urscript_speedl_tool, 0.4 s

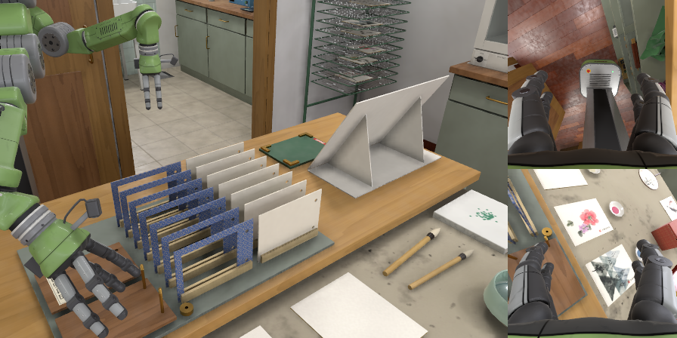R -199 502 489, 70 69 -17, 13 -35 -93, 126, tips 18 -74 147, 18 74 147, -18 74 147, -18 -74 147. L -330 513 1403, 0 100 0, 22 0 -97, 126, tips 18 74 147, 18 -74 147, -18 -74 147, -18 74 147. Base. Camera 651, 1 49 87, 100 -2 0

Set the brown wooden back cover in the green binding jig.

speedl(in_tool([-0.041, -0.177, 0.023, 0.92, -0.97, -0.58]), a=5) # right
rq_move(0) # right
set_thumb([0.000, 0.000, 0.000]) # right
set_index([0.000, 0.000, 0.000]) # right
set_middle([0.000, 0.000, 0.000]) # right
set_ring([0.000, 0.000, 0.000]) # right
speedl(in_tool([0.000, 0.000, 0.000, 0.00, 0.00, 0.00]), a=5) # left
rq_move(0) # left
set_thumb([0.000, 0.000, 0.000]) # left
set_index([0.000, 0.000, 0.000]) # left
set_middle([0.000, 0.000, 0.000]) # left
set_ring([0.000, 0.000, 0.000]) # left
set_base([0.000, 0.000, 0.000])
